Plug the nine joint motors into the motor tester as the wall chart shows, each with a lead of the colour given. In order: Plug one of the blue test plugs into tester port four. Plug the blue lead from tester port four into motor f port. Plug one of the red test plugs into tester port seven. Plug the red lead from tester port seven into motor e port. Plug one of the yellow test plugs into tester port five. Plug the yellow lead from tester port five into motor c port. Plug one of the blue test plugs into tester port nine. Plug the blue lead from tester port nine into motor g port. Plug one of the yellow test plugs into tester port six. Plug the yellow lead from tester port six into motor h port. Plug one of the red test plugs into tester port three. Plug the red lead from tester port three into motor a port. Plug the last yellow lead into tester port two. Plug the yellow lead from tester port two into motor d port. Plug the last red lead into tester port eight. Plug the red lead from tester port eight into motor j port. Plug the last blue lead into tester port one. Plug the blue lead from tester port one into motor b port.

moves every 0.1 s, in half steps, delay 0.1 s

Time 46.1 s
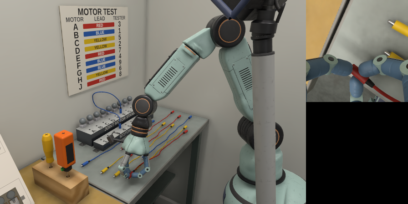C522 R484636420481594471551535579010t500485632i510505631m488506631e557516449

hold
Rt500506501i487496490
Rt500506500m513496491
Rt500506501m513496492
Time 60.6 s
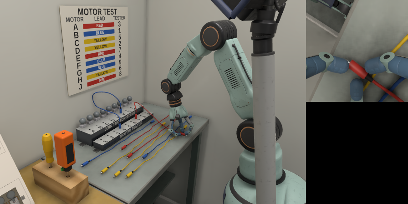C522 R541645512528594481422534552024t500480633i517509632m482510632e560522477

R500504496
R499506497
R499506497i501501501m501501500
Rm502501500
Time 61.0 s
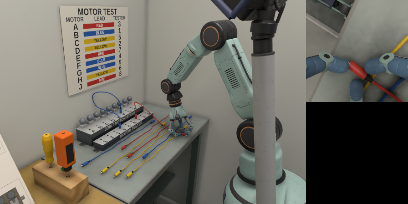C522 R541645512528594481422534552024t500480633i517510632m482509633e560522477

Ri501501502
hold
Ri502501502
R500502496
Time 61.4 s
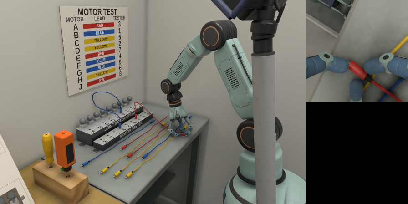C522 R541645512528594481422534552024t500479633i516509632m482509632e560522477

R500500496i502502502m503502501
R500504496m503502500
R499506497m503501500
R499506497
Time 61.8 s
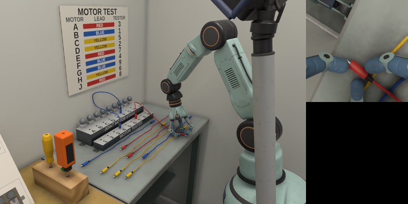C522 R541645512528594481422534552024t500479633i517510633m482510633e560522477

hold
Ri502502501
hold
hold
